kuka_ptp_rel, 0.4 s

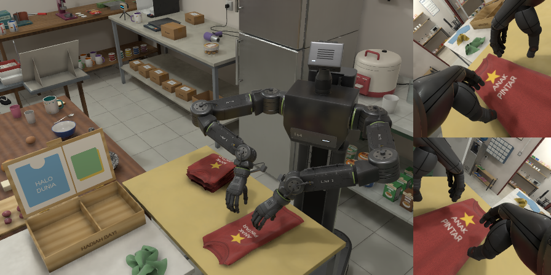R joints 86 57 -102 126 35 -65 95, 501 -160 94, 11 18 -98, 99 -13 8, 52, tips 12 7 104, 18 71 105, 3 72 105, -11 72 102, -23 74 91. L joints 92 21 -105 92 74 -42 39, 537 -53 94, -8 -7 -99, -73 69 1, 53, tips 13 -6 104, 18 -72 105, 3 -72 105, -11 -73 102, -23 -74 92. Torso joints 679. Base. Camera 1569 320 1138, -74 -42 -53, -48 88 -4

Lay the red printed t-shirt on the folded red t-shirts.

R: PTP_REL {A1 -0.39, A2 -3.16, A3 -0.45, A4 -1.08, A5 1.68, A6 -5.67, A7 6.37}
R: GRIP(52.6)
L: PTP_REL {A1 -2.29, A2 0.64, A3 0.33, A4 0.34, A5 -7.13, A6 0.45, A7 10.87}
